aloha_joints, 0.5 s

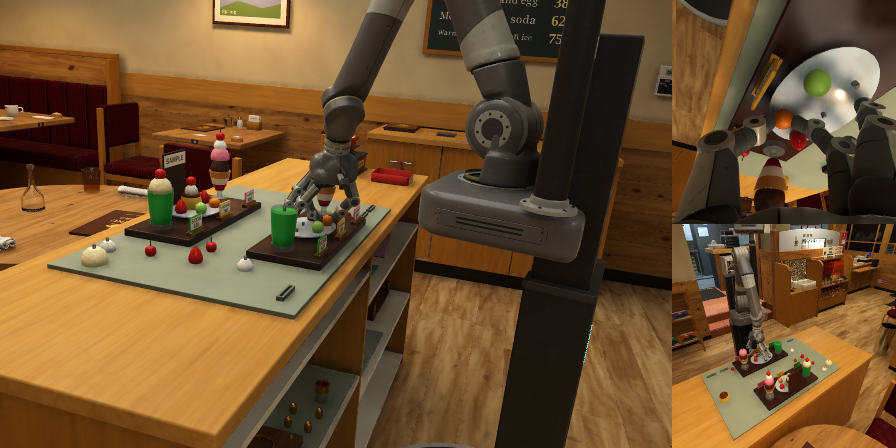R joints 8 20 9 139 -59 21 5, 455 -54 67, 18 -20 -96, 76 65 1, 18, tips 0 -23 174, 30 100 175, 0 18 176, -30 100 175. Torso joints 785. Base. Camera -163 1117 444, 43 -86 -29, -88 -47 7
[0.144, 0.341, 0.157, 2.426, -1.022, 0.369, 0.081, 0.12, 0.000, -0.023, 0.174, 0.030, 0.100, 0.175, 0.000, 0.018, 0.176, -0.030, 0.100, 0.175, 0.785, 0.000, 0.000, 0.000]

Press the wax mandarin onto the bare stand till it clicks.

[0.159, 0.342, 0.169, 2.425, -1.003, 0.374, 0.055, 0.02, 0.000, -0.001, 0.166, 0.030, 0.099, 0.175, 0.000, -0.014, 0.161, -0.030, 0.099, 0.175, 0.783, 0.000, 0.000, 0.000]
